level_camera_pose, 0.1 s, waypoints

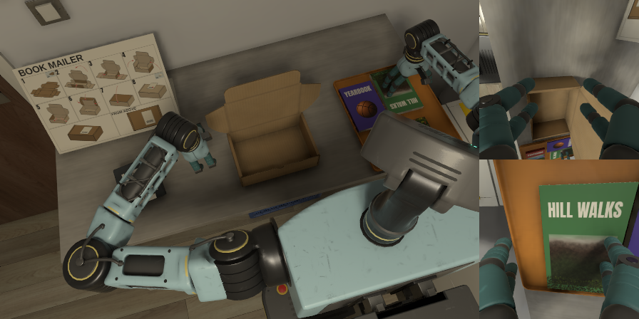R 449 1052 764, 12 99 3, -96 12 -24, 112, tips 19 -66 131, 19 64 132, -19 64 132, -19 -66 131. L -177 899 467, 6 96 28, -32 -25 92, 58, tips 19 37 131, 19 -37 131, -19 -36 131, -19 37 131. Base. Camera 1977, -8 90 44, 100 9 0
R612763441512599503404512476112t500500500i500500500m500500500r500500500 L456725367506596528468475592058t500500500i500500500m500500500r500500500 B500500500

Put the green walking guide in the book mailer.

R610763440505600502403506476112i500502500m500502499 L456725367506596528468475591058 B501499500
